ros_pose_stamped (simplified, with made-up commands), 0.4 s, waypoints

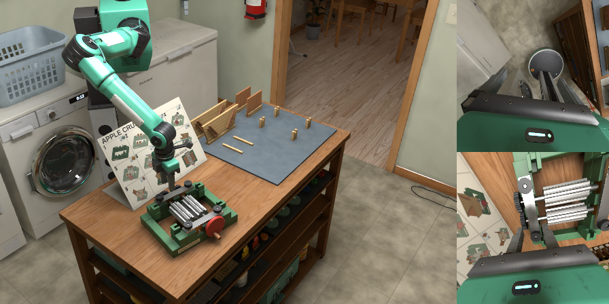R 124 -782 140, 0 0 -100, 43 -90 0, 40. L 352 278 429, -1 0 -100, 0 -100 0, 110. Base. Camera 69 -2018 1138, 18 80 -58, 98 -22 0
right_pose: {position: {x: 0.1242, y: -0.7822, z: 0.1397}, orientation: {x: -0.975, y: -0.221, z: -0.002, w: 0.002}}
right_gripper: {position: 0.0404}
left_pose: {position: {x: 0.3518, y: 0.2783, z: 0.4289}, orientation: {x: -1.000, y: 0.000, z: 0.003, w: 0.001}}
left_gripper: {position: 0.1100}
base: {forward: 0.0000, left: 0.0000, turn_left: 0.000}

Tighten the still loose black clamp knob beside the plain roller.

right_pose: {position: {x: 0.1007, y: -0.7939, z: 0.1404}, orientation: {x: -0.795, y: -0.607, z: -0.002, w: 0.001}}
left_pose: {position: {x: 0.3518, y: 0.2790, z: 0.4291}, orientation: {x: -1.000, y: 0.000, z: 0.000, w: 0.001}}
